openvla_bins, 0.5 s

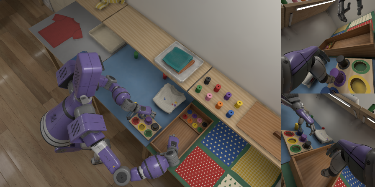R 193 330 1471, 3 35 94, 26 -91 33, 52, tips 15 13 125, 24 80 125, 6 81 125, -10 41 66. L 59 171 1643, 23 47 85, -97 11 21, 53, tips 15 -13 125, 24 -80 125, 7 -81 125, -10 -41 66. Base. Camera 2353, 1 -47 -88

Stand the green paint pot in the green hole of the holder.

128 128 128 128 128 128 139 128 128 128 128 128 128 128 128 128 128 128 128 126 114 128 129 126 125 140 128 128 128 128 128 128 128 128 128 128 128 128 128 128 128
